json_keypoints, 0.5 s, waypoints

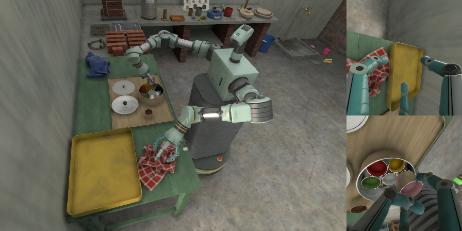R 500 -275 143, -44 0 -90, -90 0 44, 56, tips 0 29 102, 35 19 147, -35 19 146. L 584 420 256, 64 34 -69, 48 53 70, 80, tips 0 48 147, 42 -24 147, -42 -24 147. Base. Camera 717 820 1038, -25 -60 -76, -95 28 9
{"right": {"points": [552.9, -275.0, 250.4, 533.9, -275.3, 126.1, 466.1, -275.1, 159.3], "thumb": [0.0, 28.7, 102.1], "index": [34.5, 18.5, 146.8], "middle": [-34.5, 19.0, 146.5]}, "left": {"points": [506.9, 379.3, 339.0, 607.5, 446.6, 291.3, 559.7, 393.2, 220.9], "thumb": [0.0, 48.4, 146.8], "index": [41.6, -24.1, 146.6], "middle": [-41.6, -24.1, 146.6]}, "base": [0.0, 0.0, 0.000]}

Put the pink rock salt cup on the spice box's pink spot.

{"right": {"points": [500.0, -227.7, 231.9, 477.5, -214.9, 110.9, 430.7, -187.3, 137.6], "thumb": [0.0, 28.4, 101.7], "index": [28.1, 17.5, 145.9], "middle": [-29.1, 17.8, 145.5]}, "left": {"points": [507.0, 379.2, 338.9, 607.7, 446.7, 291.4, 559.6, 393.1, 220.7], "thumb": [0.0, 48.5, 146.9], "index": [41.9, -24.4, 146.6], "middle": [-41.9, -24.4, 146.6]}, "base": [0.0, 0.1, 0.000]}
